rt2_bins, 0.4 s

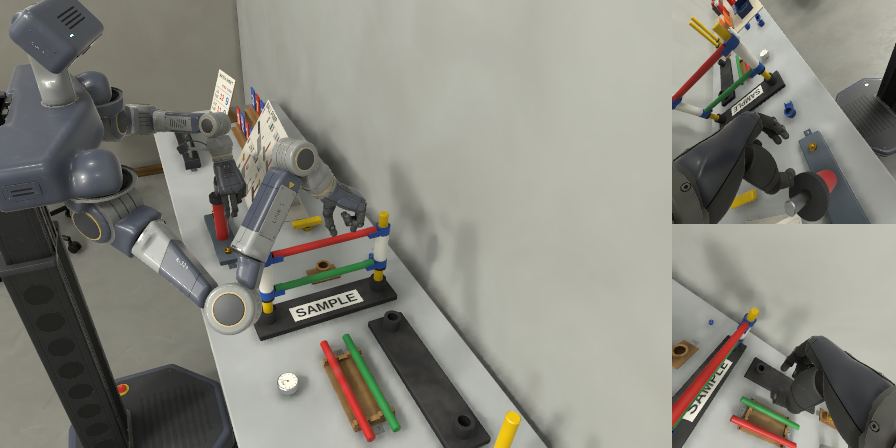R 541 -272 344, 0 0 -100, 100 -1 0, 17, tips 15 24 124, 15 70 125, 6 44 74, -10 40 66, -22 39 59. L 356 162 172, -2 18 -98, -10 98 18, 47, tips 10 -20 123, 24 -82 126, 6 -81 125, -10 -40 66, -22 -39 60. Base. Camera 174 -1098 1012, 31 75 -59, 93 -37 2

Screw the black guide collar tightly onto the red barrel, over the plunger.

0 128 128 128 128 128 128 210 128 128 128 128 128 128 128 128 128 128 128 128 128 128 128 128 128 128 128 128 128 109 131 133 128 128 128 128 128 128 128 128 128 128 128 128 128 128 128 128
